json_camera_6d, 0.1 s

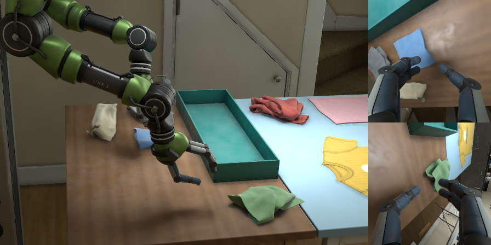R 49 128 1454, 71 58 40, 70 -67 -25, 36, tips 0 -27 145, 12 26 147, -12 26 147. L -106 -18 1731, 14 80 58, -25 59 -76, 36, tips 0 27 145, 12 -26 147, -12 -26 146. Base. Camera 788, 4 -92 -39
{"right": {"position": [0.049, 0.128, 1.454], "rotation": [-0.124, -0.455, 0.882, 0.697, -0.673, -0.249], "gripper": 0.036, "thumb": [0.000, -0.027, 0.145], "index": [0.012, 0.026, 0.147], "middle": [-0.012, 0.026, 0.147]}, "left": {"position": [-0.106, -0.018, 1.731], "rotation": [0.956, 0.038, -0.289, -0.255, 0.595, -0.763], "gripper": 0.036, "thumb": [0.000, 0.027, 0.145], "index": [0.012, -0.026, 0.147], "middle": [-0.012, -0.026, 0.146]}, "base": [0.000, 0.000, 0.000]}

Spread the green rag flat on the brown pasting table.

{"right": {"position": [0.049, 0.128, 1.454], "rotation": [-0.124, -0.455, 0.882, 0.697, -0.673, -0.249], "gripper": 0.036, "thumb": [0.000, -0.027, 0.145], "index": [0.012, 0.026, 0.147], "middle": [-0.012, 0.026, 0.147]}, "left": {"position": [-0.120, -0.026, 1.719], "rotation": [0.901, 0.074, -0.428, -0.396, 0.546, -0.739], "gripper": 0.037, "thumb": [0.000, 0.027, 0.145], "index": [0.012, -0.026, 0.147], "middle": [-0.012, -0.027, 0.146]}, "base": [0.000, 0.000, 0.000]}
